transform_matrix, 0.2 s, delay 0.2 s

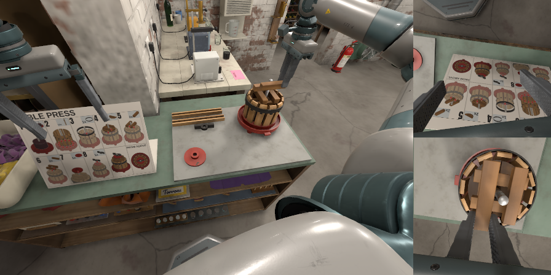R 523 -588 260, -1 0 -100, 96 -28 -1, 24. L 520 142 334, 0 0 -100, 0 100 0, 128. Base. Camera 125 -36 610, 58 -28 -76, -44 -90 0
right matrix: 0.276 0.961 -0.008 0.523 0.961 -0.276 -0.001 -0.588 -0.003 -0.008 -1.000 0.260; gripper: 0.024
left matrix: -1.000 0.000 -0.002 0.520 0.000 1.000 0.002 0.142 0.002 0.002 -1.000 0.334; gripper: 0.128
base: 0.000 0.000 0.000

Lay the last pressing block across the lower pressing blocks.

right matrix: 0.277 0.961 -0.003 0.522 0.961 -0.277 0.003 -0.588 0.002 -0.004 -1.000 0.228; gripper: 0.000
left matrix: -1.000 0.000 -0.002 0.520 0.000 1.000 0.001 0.143 0.002 0.001 -1.000 0.334
base: 0.000 0.000 -0.001
